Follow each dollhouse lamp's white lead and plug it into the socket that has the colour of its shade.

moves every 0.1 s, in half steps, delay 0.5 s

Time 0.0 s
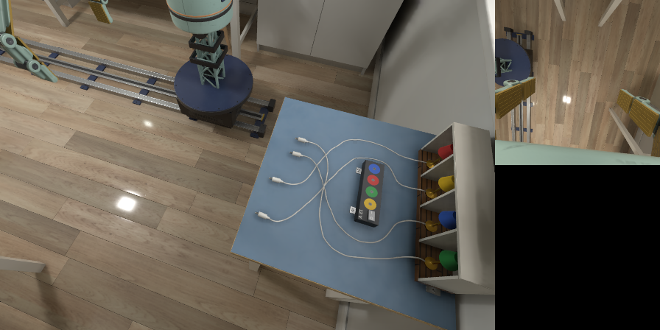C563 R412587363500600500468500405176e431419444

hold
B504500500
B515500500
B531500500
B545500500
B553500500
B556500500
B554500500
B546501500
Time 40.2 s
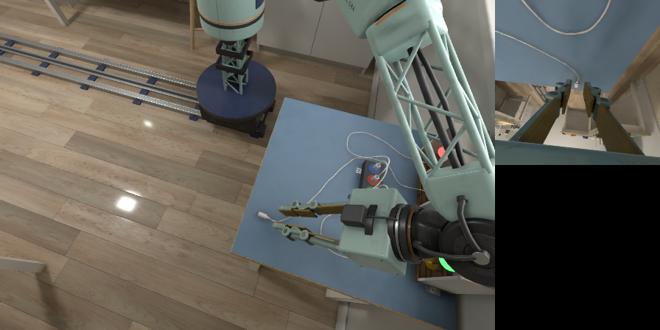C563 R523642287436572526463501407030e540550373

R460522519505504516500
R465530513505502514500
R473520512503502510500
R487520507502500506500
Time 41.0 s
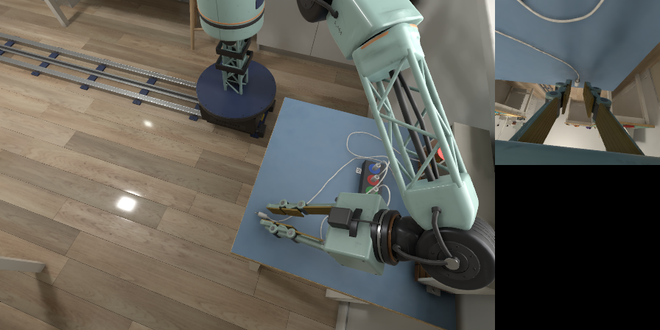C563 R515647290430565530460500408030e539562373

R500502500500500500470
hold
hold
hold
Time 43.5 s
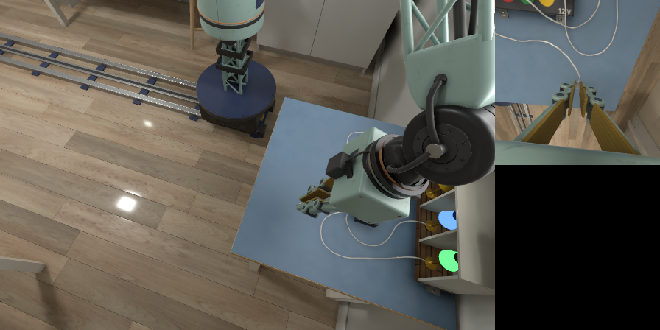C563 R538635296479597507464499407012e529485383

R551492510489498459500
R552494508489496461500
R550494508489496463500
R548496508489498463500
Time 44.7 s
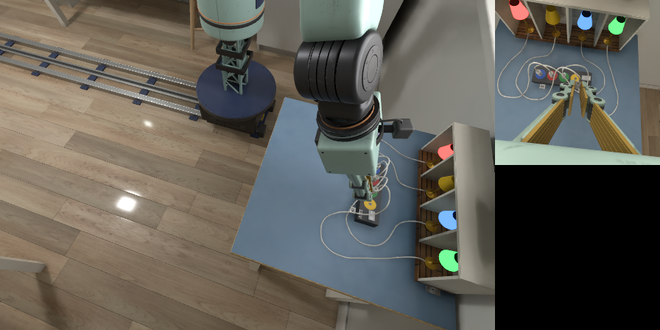C563 R569632302549586483468500405012e514468389

R500502500
R500502500
hold
R502506500
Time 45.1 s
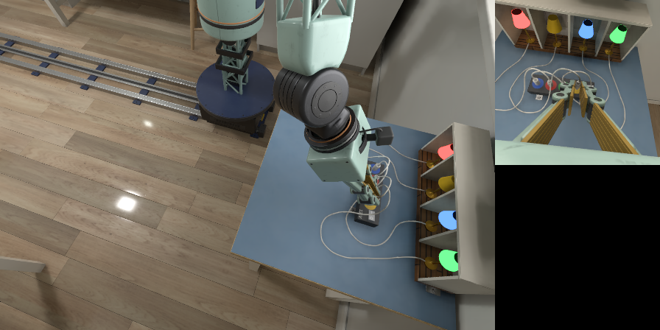C563 R573638301559578480468500405012e512475384

R504510500
R502514500
R500510500
R500510500
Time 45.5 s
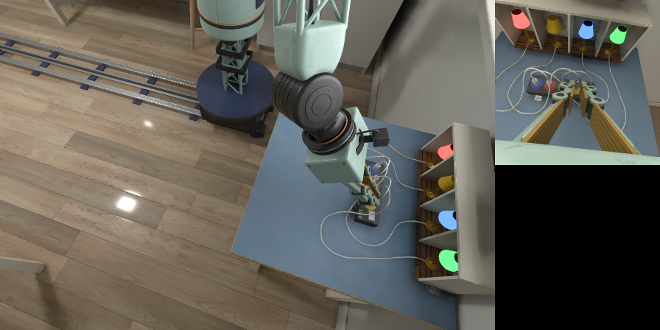C563 R573638301560578480469500405012e511475384

R500512500
R500514500
R500516500
R500518500
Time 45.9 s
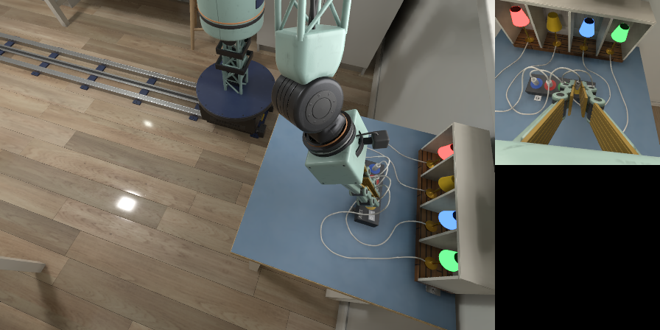C563 R573640301560578480469500405012e512477383

R500520500
R502522500
R502522500
hold
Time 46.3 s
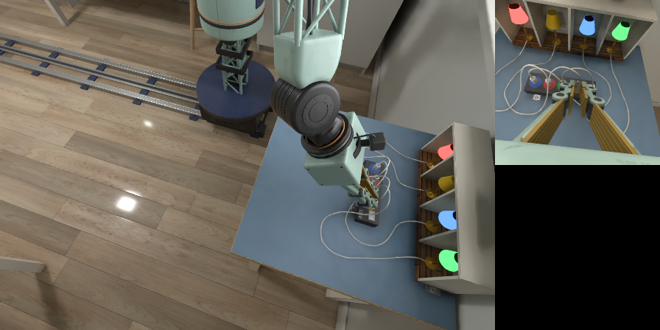C563 R573642301560577480469500405012e512478383

hold
R502512500
R502506500502500504510
R502504500
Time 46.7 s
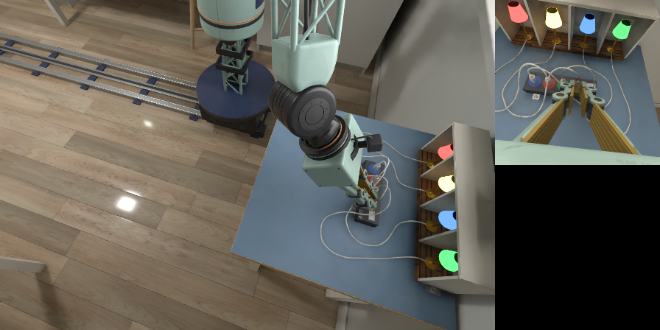C563 R573643301561577480469500405012e511480382

hold
hold
R500502502
R488492505
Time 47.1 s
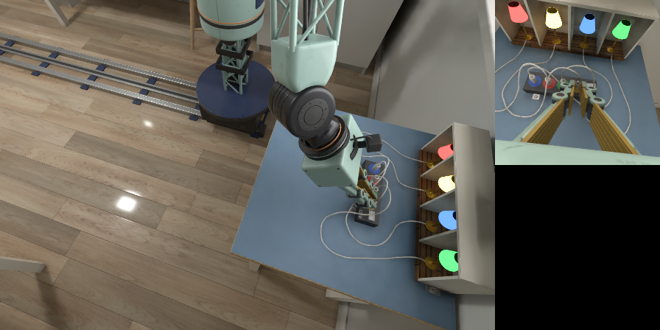C563 R573643301561577480469500405012e511479382

R473480510500500502540
R451458514500500502540
R438438519502500504540
R432424521504500506540
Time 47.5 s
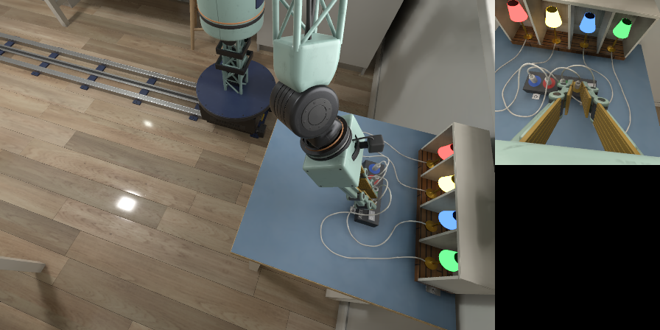C563 R573643301560578481469500405021e512479382

R438424519505500510540
R453440516505498508540
R469458512504498506540
R486482505504498504540
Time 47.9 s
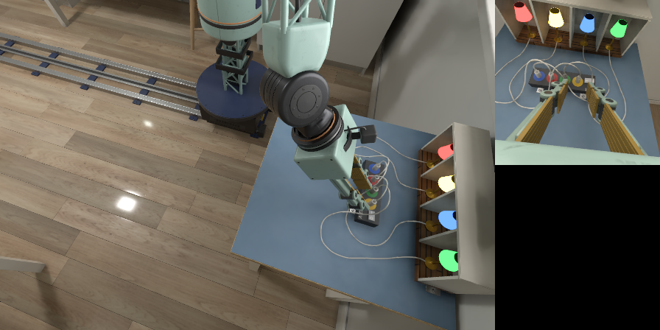C563 R564635304559578480468499405059e506471386

R496492502502498502540
R500500500502500502540
R500500500500500500532
R500498500500500500500
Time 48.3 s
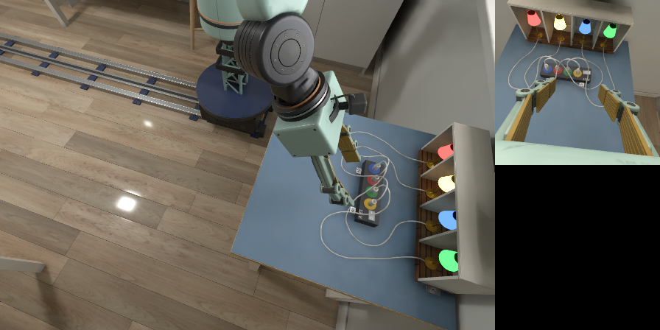C563 R554623307555581481468499405116e501458393

hold
hold
hold
hold
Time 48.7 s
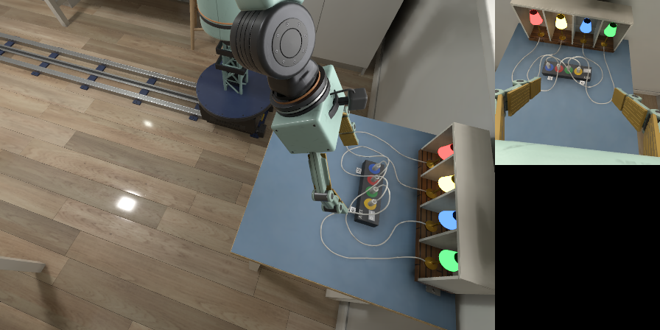C563 R554621308554582482469500405173e501458393

hold
hold
hold
hold
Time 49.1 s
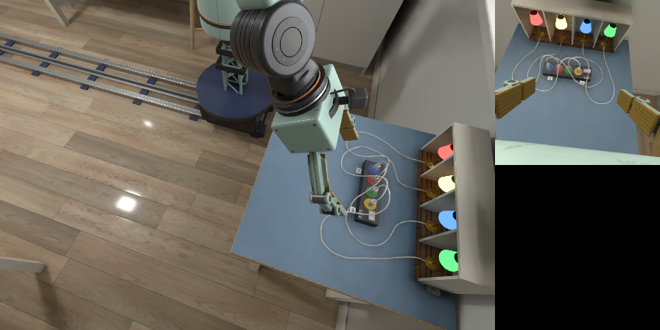C563 R553622308554582482469500405176e501458393

hold
hold
hold
hold
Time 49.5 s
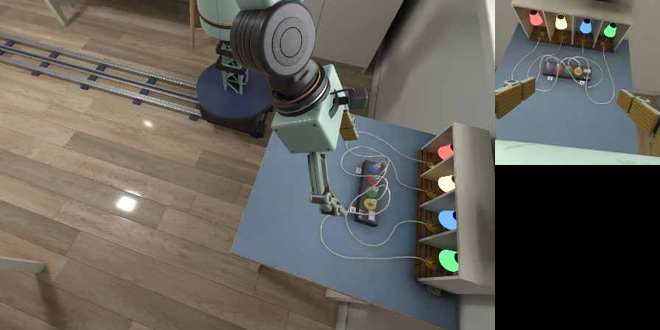C563 R554622308554582482469500405176e501458393

hold
hold
hold
hold
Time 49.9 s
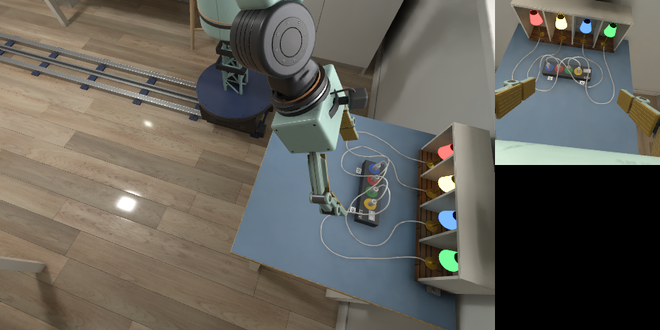C563 R553622308554582482469500405176e501458393

done
